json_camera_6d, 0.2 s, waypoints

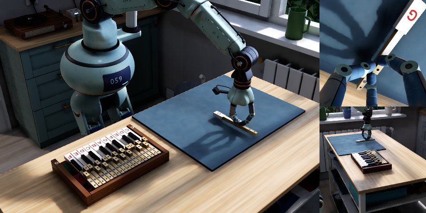R 291 55 1420, 1 86 52, 75 -35 56, 10, tips 0 -3 144, 16 7 146, -17 7 146. Base. Camera 837, -1 -85 -52
{"arm": {"position": [0.291, 0.055, 1.420], "rotation": [-0.661, -0.385, 0.644, 0.750, -0.347, 0.562], "gripper": 0.010, "thumb": [0.000, -0.003, 0.144], "index": [0.016, 0.007, 0.146], "middle": [-0.017, 0.007, 0.146]}, "base": [0.000, 0.000, 0.000]}

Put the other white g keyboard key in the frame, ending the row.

{"arm": {"position": [0.279, 0.031, 1.397], "rotation": [-0.661, -0.385, 0.644, 0.750, -0.347, 0.562], "gripper": 0.000, "thumb": [0.000, -0.002, 0.144], "index": [0.008, 0.005, 0.143], "middle": [-0.009, 0.005, 0.143]}, "base": [-0.001, 0.000, 0.000]}
